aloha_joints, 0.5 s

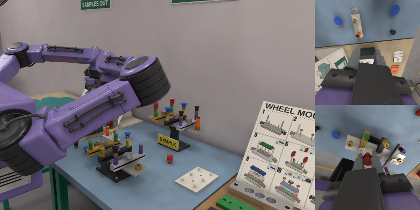R joints 125 34 76 112 -29 -104 73, 409 -73 165, 1 0 -100, 54 -84 0, 24. L joints 125 38 69 98 -28 -107 -17, 493 146 172, 0 -1 -100, -96 27 0, 38. Torso joints 676. Base. Camera -80 -779 477, 69 67 -27, 70 -71 4
[2.189, 0.668, 1.201, 1.710, -0.497, -1.871, -0.299, 0.41, 2.174, 0.598, 1.333, 1.947, -0.508, -1.816, 1.267, 0.25, 0.676, 0.000, 0.000, 0.000]

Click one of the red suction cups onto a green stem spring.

[2.189, 0.667, 1.201, 1.710, -0.498, -1.871, -0.299, 0.41, 2.224, 0.612, 1.355, 2.186, -0.514, -1.701, 1.415, 0.00, 0.676, 0.000, 0.000, 0.000]
